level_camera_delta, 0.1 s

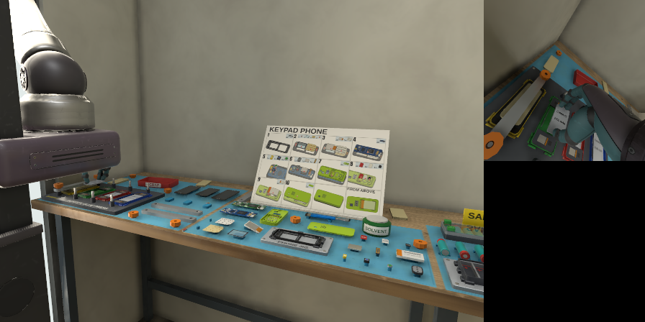R -532 262 1103, 0 100 0, 42 0 91, 45, tips 14 11 124, 24 69 125, 6 72 125, -10 43 56, -22 42 51. Base. Camera 1130, 0 17 99, 100 -2 0

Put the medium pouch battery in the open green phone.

R498515496500500500485t502515498i499493499m500493498r500499501l501500500 B500500500
